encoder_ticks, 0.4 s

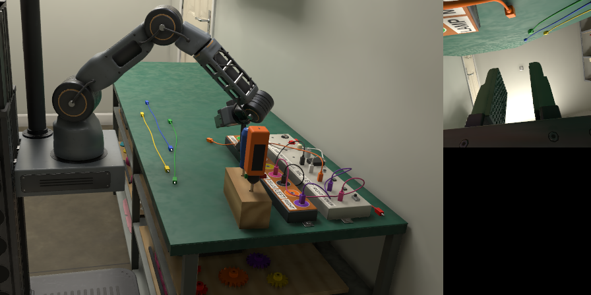R joints 15 40 93 47 89 38, 496 26 98, -25 83 -50, -96 -29 0, 28. Torso joints 418. Base. Camera 41 -1372 576, 29 89 -36, 96 -28 8
2220,2509,3105,2588,3066,2484,28,418,0,0,2048

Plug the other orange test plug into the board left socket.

2230,2413,3350,2795,2843,2455,28,418,0,0,2048
